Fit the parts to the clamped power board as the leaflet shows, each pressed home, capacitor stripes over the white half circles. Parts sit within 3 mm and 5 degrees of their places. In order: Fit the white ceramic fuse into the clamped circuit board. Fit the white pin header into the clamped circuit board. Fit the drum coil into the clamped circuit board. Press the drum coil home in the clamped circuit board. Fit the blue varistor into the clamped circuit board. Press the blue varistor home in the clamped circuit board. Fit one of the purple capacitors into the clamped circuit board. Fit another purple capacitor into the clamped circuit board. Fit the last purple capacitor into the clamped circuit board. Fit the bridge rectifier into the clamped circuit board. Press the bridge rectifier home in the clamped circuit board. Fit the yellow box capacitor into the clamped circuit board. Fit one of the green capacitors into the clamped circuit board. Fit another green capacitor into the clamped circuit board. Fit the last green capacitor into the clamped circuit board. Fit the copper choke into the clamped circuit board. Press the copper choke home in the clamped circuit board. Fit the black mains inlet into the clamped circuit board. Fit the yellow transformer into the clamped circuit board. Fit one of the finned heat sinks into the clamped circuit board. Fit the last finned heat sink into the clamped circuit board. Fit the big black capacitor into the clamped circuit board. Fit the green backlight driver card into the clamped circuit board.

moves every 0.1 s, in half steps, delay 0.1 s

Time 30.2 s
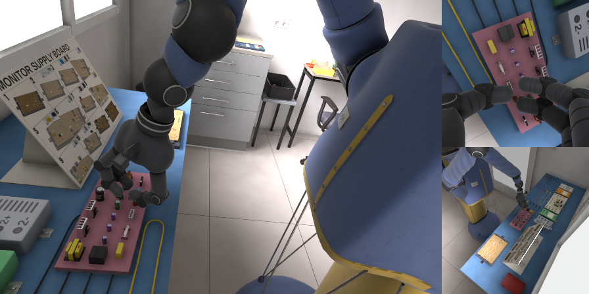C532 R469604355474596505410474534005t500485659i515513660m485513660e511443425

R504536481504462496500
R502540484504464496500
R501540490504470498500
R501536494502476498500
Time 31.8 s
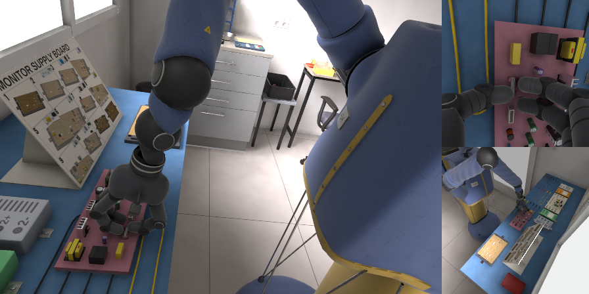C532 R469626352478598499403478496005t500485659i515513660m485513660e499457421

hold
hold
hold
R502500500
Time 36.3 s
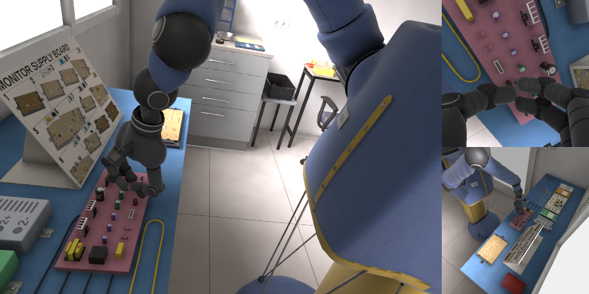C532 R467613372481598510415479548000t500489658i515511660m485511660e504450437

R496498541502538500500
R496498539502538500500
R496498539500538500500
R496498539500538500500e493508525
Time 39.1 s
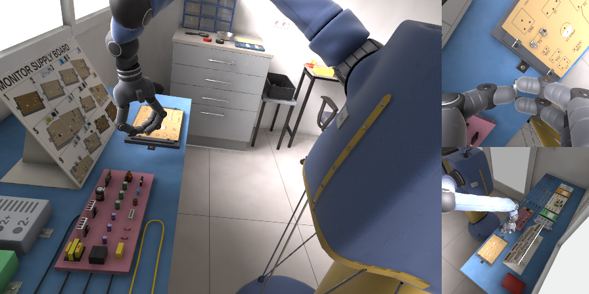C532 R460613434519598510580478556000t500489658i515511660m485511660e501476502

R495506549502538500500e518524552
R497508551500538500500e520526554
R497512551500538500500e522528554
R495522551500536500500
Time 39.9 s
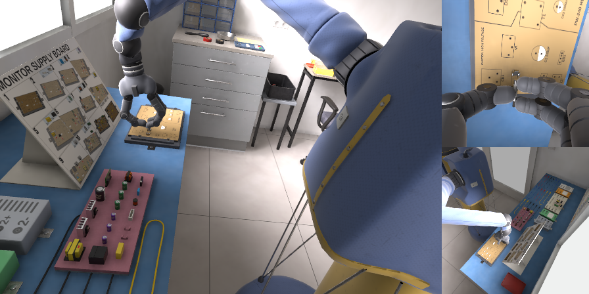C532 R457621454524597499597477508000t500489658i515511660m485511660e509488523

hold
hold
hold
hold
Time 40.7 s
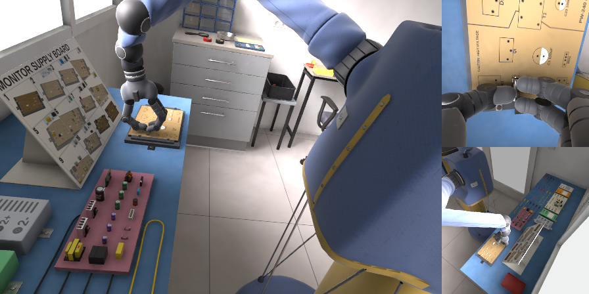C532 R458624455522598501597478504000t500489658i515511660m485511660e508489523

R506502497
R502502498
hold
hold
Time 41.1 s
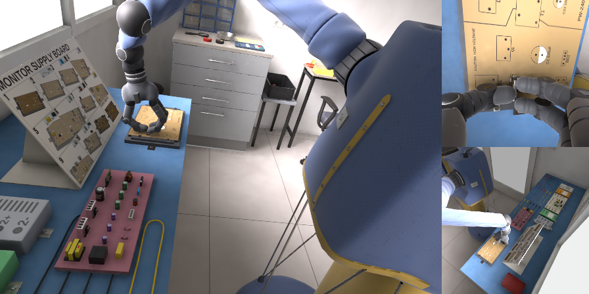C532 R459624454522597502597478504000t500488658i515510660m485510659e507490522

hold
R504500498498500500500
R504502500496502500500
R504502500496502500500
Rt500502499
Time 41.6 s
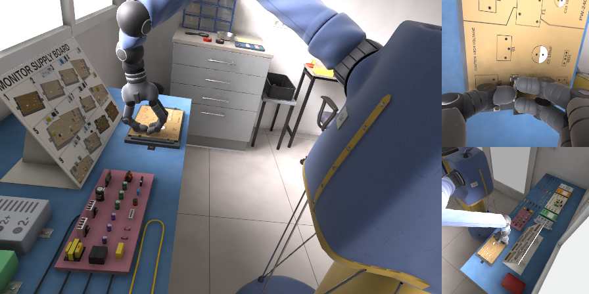C532 R459625454522598500597478504000t500488658i515510660m485510659e508490524

Rt500501500i500499500m500499500
Rt500499500i500501500m500501500
Rt500498500i500502500m500502500
hold
R502496498
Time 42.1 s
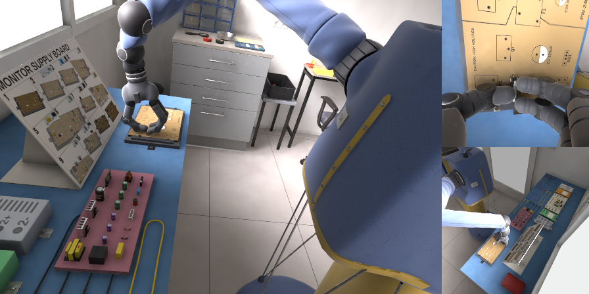C532 R459625454522598499597478504000t500488657i515511659m485511659e509491524

R502492498
R502488498502498500500t500499501
R502488498504498500500i500501500
R502492498
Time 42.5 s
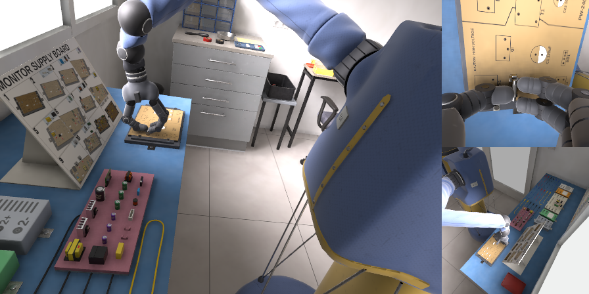C532 R459624454522597500597478504003t500486658i515512659m485512659e509490524

R502496498
Rm500501500
Rm500501501
hold
R502500498t500499500
R502502498
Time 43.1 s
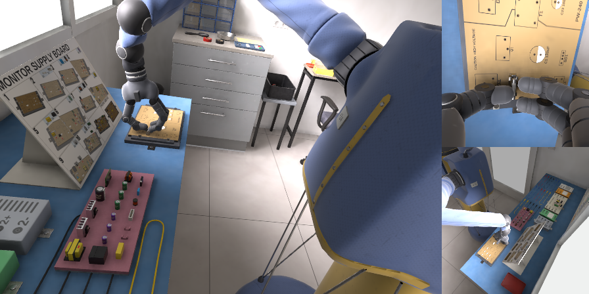C532 R459623454522597501597478504004t500486658i515513660m485513660e508489523

R502504498
R502504498i500500501
R502504498
Re495498494
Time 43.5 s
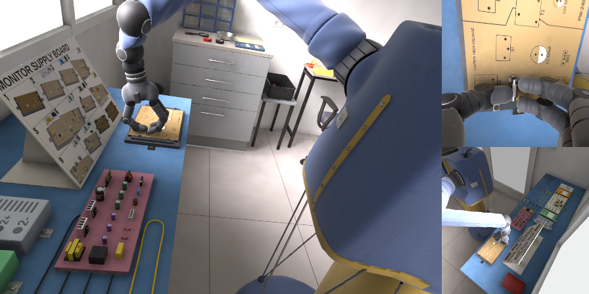C532 R459625454523597501597477504005t500485658i515513660m485513660e508490523

Rt500504501i500495500m500495500
hold
Rt500504501i500494500m500495500
Rt500499500i500499499m500499499
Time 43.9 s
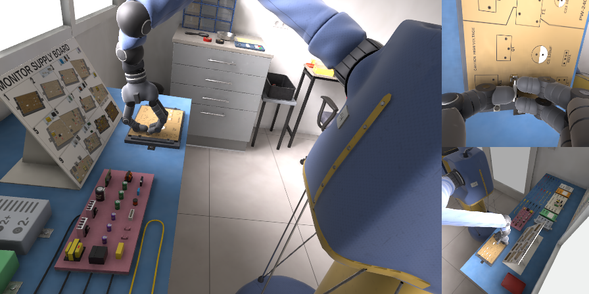C532 R459625454522597501597478504000t500488658i515510661m485511661e508489523

Rt500501499i500498498m500498498
hold
Rt500503499i500497499m500497499
hold
hold
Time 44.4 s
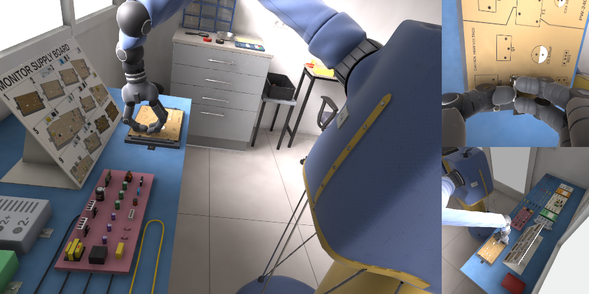C532 R459625454522597501597478504000t500488658i515509660m485510660e508489523

hold
R502500500
hold
R502500502502500500500
R502500504
hold
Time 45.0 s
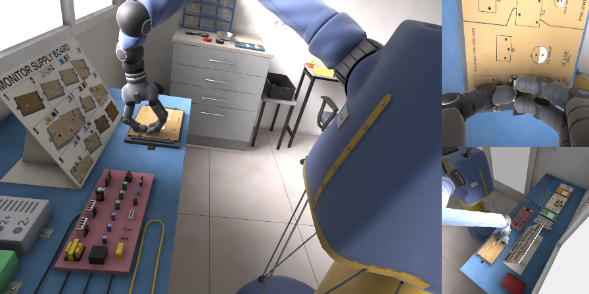C532 R459625455522597501597478504000t500488658i515509660m485510660e508489522

R502500502
Rt500502499i500499499m500499499
Rt500500499i500500501m500501500
Rt500498500i500502500m500502500
Rt500497500i500503500m500503500
hold
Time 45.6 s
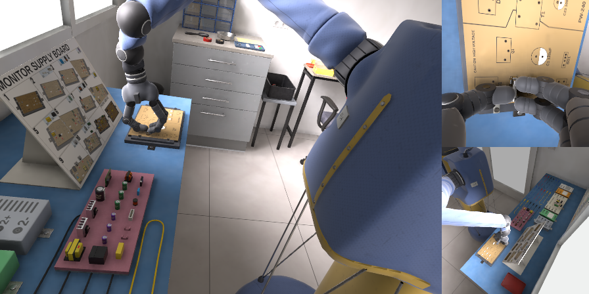C532 R459625455523597502597477504000t500487658i515509661m485510660e508489522

Rt500499500i500502500m500502500
Ri500502500
Rt500501500
R502494496
R502492498
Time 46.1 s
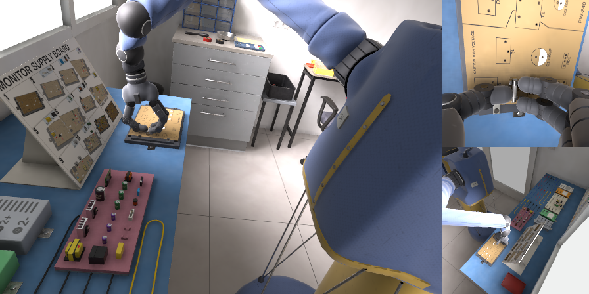C532 R459625455523597502597477504005t500485658i515513660m485513660e508489523

R502490498
R502488498
R502490498
hold
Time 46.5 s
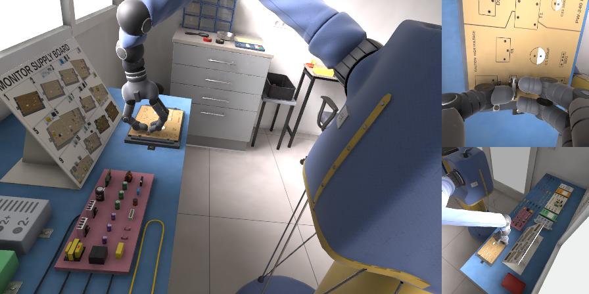C532 R459623455522597502597478504005t500486658i515513660m485513660e508488523

hold
Rt500504501i500496500m500496500
Ri500495500m500495500
R504498496t500505500i500495500m500495500
R504500496t500501499i500499499m500499499
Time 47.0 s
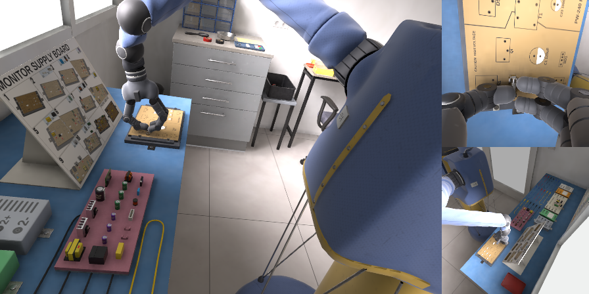C532 R459623455523597502597477504000t500489659i515510660m485510660e508488523

R502502498t500502498i500498498m500498498
R502504500t500503498i500497498m500497498
R502506500
R502508498t500501500i500499500m500498500
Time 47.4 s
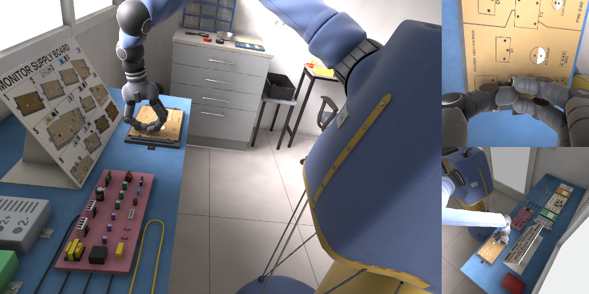C532 R459624455523597502597477504000t500492657i515507659m485507659e508489523

R502510498
R502510498m500499500
hold
hold
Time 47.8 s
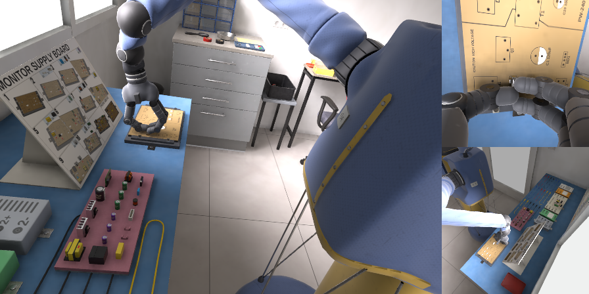C532 R459625455522597502597478504000t500493656i515507659m485507659e507490523

R502498498
R502490498
R502490498
Ri500499500
Rt500501500m500498500
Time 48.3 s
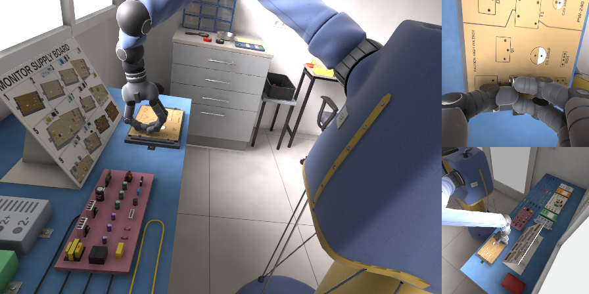C532 R459624455522597502597477504000t500492657i515507659m485507659e508489523

hold
R502494498
R502476496t500499500i500501500m500501500
R502458486500500502500t500495501i500504500m500505500
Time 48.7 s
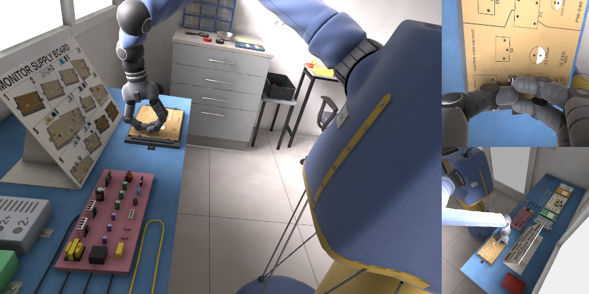C532 R459623455523597502597477504000t500492657i515507659m485506660e508489523

R507454453499500506500t500493502i500506501m500507501
R511464420499500508500t500494501i500506501e489480471
R513480400501500510500
R514490390499498512500t500498500m500502500
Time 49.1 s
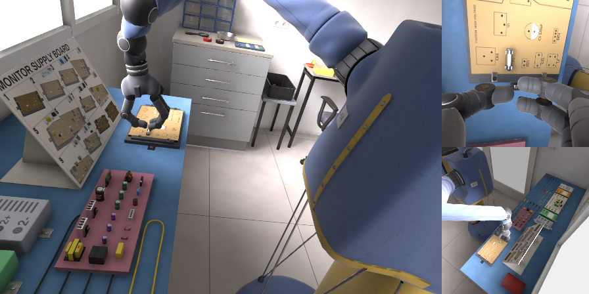C532 R461615443518598501598482504004t500486659i515513660m485512660e508484520

R516496388498500514500e469502453
R516496390498500514500e468498447
R516496390498500514500e465498441
R516498386498500516500e463500438
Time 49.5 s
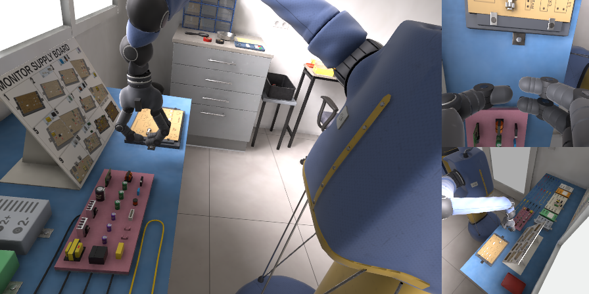C532 R463615420508600501600492505007t500485659i515514660m485514660e501482508

R516498388498500516500e464500431
R516498388498500516500e466500425
R516498390498500514500e467498419
R516498390498500514500e468498413
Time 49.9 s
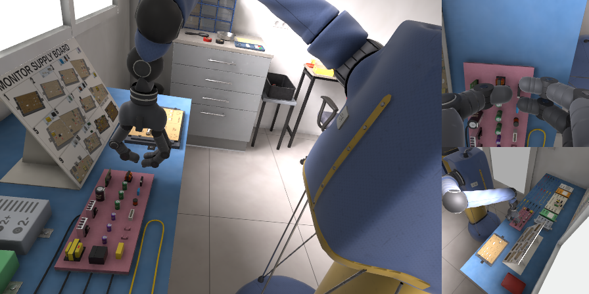C532 R466615396496600501600504505007t500485659i515514660m485514660e493481491

R516500390498500514500e470500409
R515504396499500512500e472504408
R512510408499500510500e475510418
R510516426499500508500e479514432
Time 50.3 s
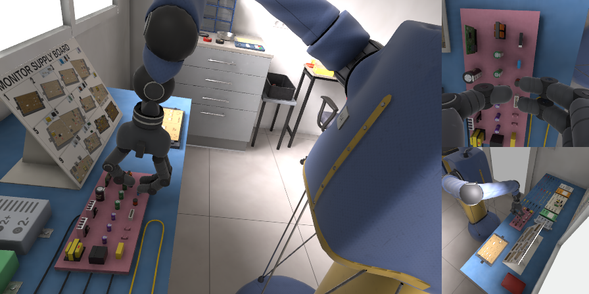C532 R469616373487599500599513504007t500485659i515514660m485514660e487480470

R509522451499500506500
R507524473498500504500
R503518488
hold
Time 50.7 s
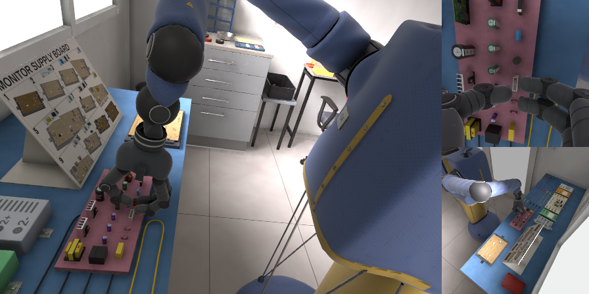C532 R470621364483599500598517504007t500485659i515514660m485514660e483483458

hold
hold
R500502498
R496508498500498502500
R496514498
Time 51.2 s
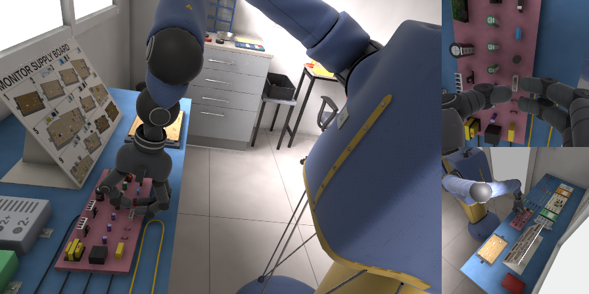C532 R470621364483599499598517504007t500485659i515514660m485514660e483484458

R500516498
R502516498
R502516500
R502512500
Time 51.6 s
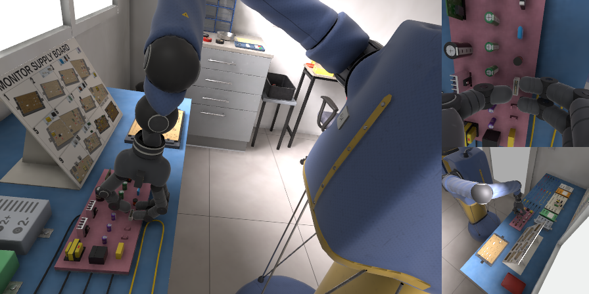C532 R469625364482598499598518505007t500485659i515514660m485514660e482486457

R502508498
hold
hold
Rt500505500i500496500m500496500
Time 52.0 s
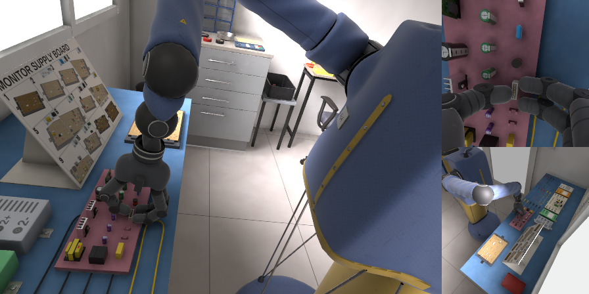C532 R469627364482598499598518505007t500485659i515514660m485514660e481488457

Ri500495500m500495500
Rt500505500i500495500m500495500
Rt500500499i500499499m500500499
Rt500503497i500497498m500498498
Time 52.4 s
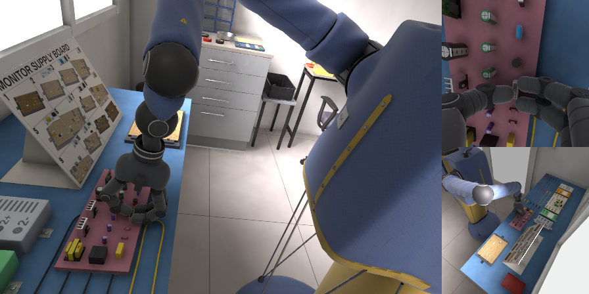C532 R469627364482598499598518505002t500487660i515511661m485511661e481488457

hold
Rm500497499
Rt500504499
Rt500504498i500497498m500496498
R502496498t500505498i500496498
R502494498
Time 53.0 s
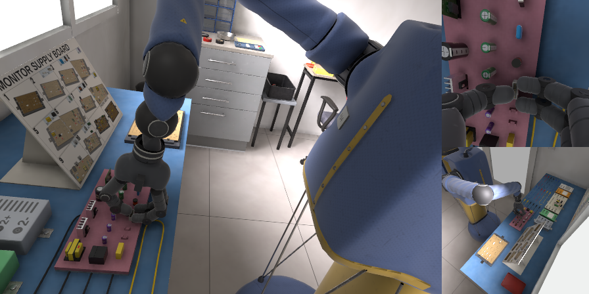C532 R469627364482598499598518505001t500487659i515511660m485511660e481488457

R502488498
R502482498t500506496i500495497m500495497
R502476500e507486507
R502476500e509484507
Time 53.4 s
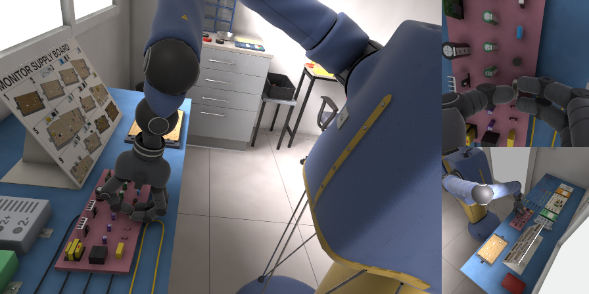C532 R469625364482598499598518505001t500488659i515511660m485511660e481487457

R502484498t500507496i500494497m500493497e505492506
Re500500504
Rt500508495i500493496m500493496
R502498498500500500500
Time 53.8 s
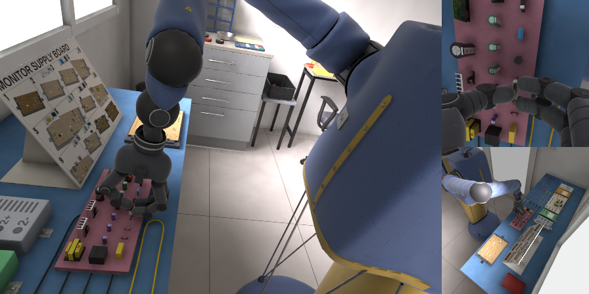C532 R469622364482598499598518505001t500488659i515511660m485511660e483484458

R502494500t500509495i500492496m500492496
R502476502
R501458512t500510494i500491495m500491495
R505454542
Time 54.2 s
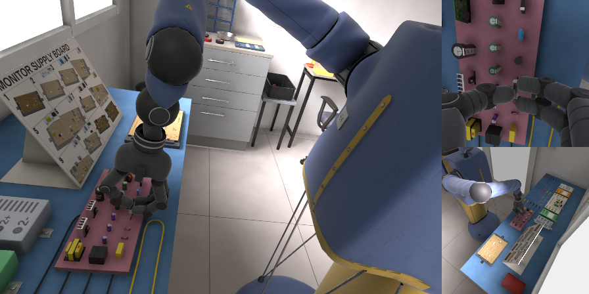C532 R469620364482598499598518505001t500488659i515511661m485511661e484483459

R508460574500500498500t500511493i500490494m500490494e529474581
R508474596e533482599
R507486604t500512492m500489494e534494605
R508494608e536502607
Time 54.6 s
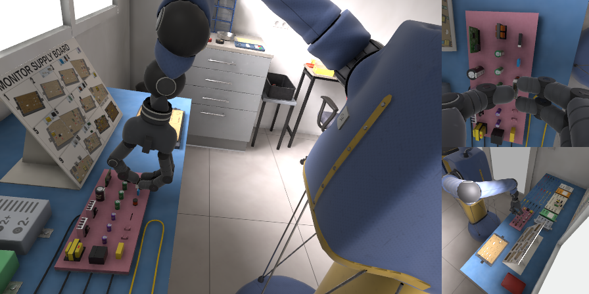C532 R470612378483598499598517505001t500488659i515511661m485511661e490477474

R508496608502500498500e540504606
R509498606e543508604
R510498608e548512605
R510498608502502498500e554512605
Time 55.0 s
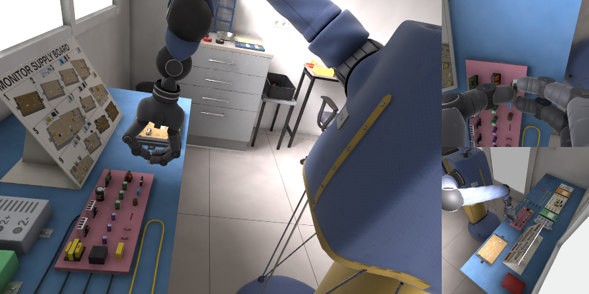C532 R471612402483599498598517505001t500488659i515511661m485511661e499477498

R508498608e557516602
R510496608502500498500e563516600
R510496608e569518597
R510498608502500498500e572522593
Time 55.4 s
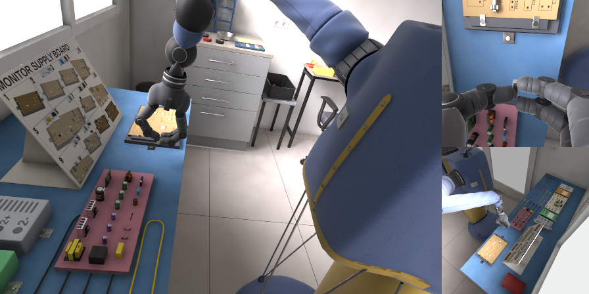C532 R473612426484599499599516505001t500488659i515511661m485511661e512480520

R510498608e576524590
R508496608e578528584
R510498608e581528580
R510498608502500498500
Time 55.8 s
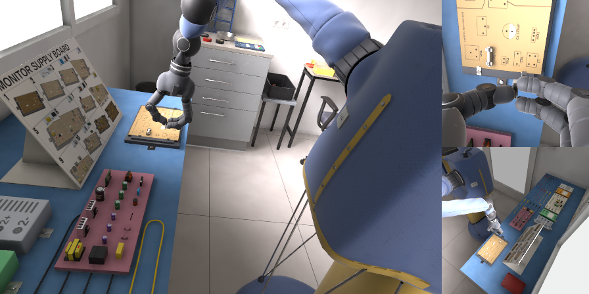C532 R475611450485599499599515505001t500488659i515511661m485511661e528484541

R510496608
R508498608e584536565
R507500606504502500500e581534560
R509508604e576540554
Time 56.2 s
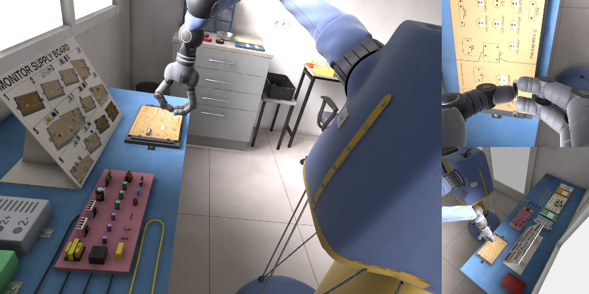C532 R476612474486599498599514505001t500488659i515511661m485511661e547491557

R509514600e572544549
R507524582e554542536
R505532562502500498500e535552530
R502534534e515556523
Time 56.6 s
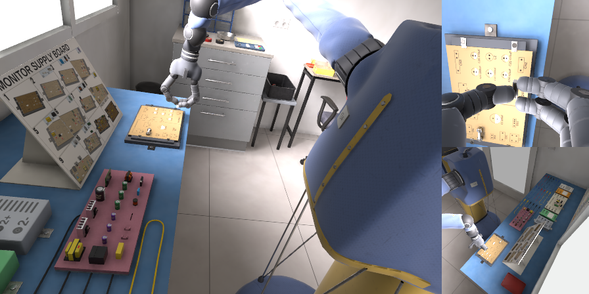C532 R478615495487599499599513504001t500488659i515511661m485511661e563500567

R502532514e503542514
R502518502
hold
hold
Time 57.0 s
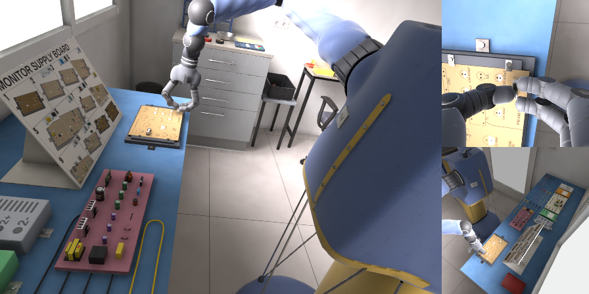C532 R478622500488599499599512505001t500488659i515511661m485511661e564508570

R502498498
hold
R502498496500500502500
R504498496500502504500
